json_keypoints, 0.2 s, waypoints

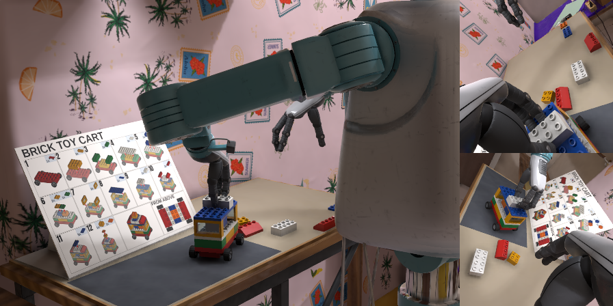R 461 -201 207, 0 0 -100, 50 87 0, 96, tips 15 -12 123, 24 105 124, 7 106 125. L 481 88 134, 0 0 -100, -42 91 0, 25, tips 15 -26 124, 24 -66 125, 5 -66 125. Base. Camera -529 1146 585, 66 -72 -23, -74 -67 -2
{"right": {"points": [460.2, -200.5, 326.8, 431.6, -250.9, 206.8, 489.6, -150.4, 206.8], "thumb": [15.4, -11.9, 123.0], "index": [23.7, 105.4, 124.4], "middle": [6.6, 106.0, 125.3]}, "left": {"points": [481.8, 88.4, 254.0, 471.9, 108.3, 133.9, 490.9, 67.4, 134.0], "thumb": [15.1, -25.6, 124.1], "index": [23.6, -65.8, 125.4], "middle": [5.1, -65.7, 125.3]}, "base": [0.0, 0.0, 0.000]}

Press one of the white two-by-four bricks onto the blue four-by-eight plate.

{"right": {"points": [457.9, -190.9, 315.8, 429.2, -241.3, 195.9, 487.2, -140.9, 195.8], "thumb": [15.4, -3.9, 124.0], "index": [23.7, 101.4, 125.4], "middle": [6.6, 103.0, 125.3]}, "left": {"points": [482.4, 88.3, 253.3, 475.3, 101.9, 133.3, 488.4, 74.2, 133.3], "thumb": [18.1, -51.6, 115.1], "index": [21.6, -52.8, 121.4], "middle": [5.1, -53.7, 120.3]}, "base": [0.1, 0.1, 0.000]}
